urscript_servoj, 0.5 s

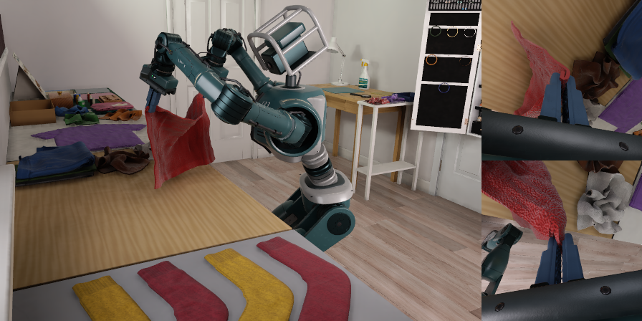R joints 142 16 -92 104 120 -103 29, 339 -45 1087, 34 -23 -91, 75 -52 41, 4. L joints 120 47 -85 93 106 -94 -76, 490 196 1082, 34 -20 -92, 73 -56 39, 4. Torso joints 246. Base. Camera 265 1543 1337, -4 -95 -30, -100 4 1
servoj([2.4730, 0.2835, -1.6108, 1.8104, 2.0910, -1.7898, 0.5102]) # right
rq_move(245) # right
servoj([2.1013, 0.8166, -1.4760, 1.6263, 1.8484, -1.6345, -1.3241]) # left
rq_move(245) # left
set_torso([0.246])
set_base([0.000, 0.000, 0.0000])

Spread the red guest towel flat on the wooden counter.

servoj([2.5467, 0.3236, -1.6120, 1.8099, 2.0294, -1.7635, 0.2647]) # right
rq_move(255) # right
servoj([2.1756, 0.9455, -1.4545, 1.6842, 1.7983, -1.6672, -1.1559]) # left
rq_move(255) # left
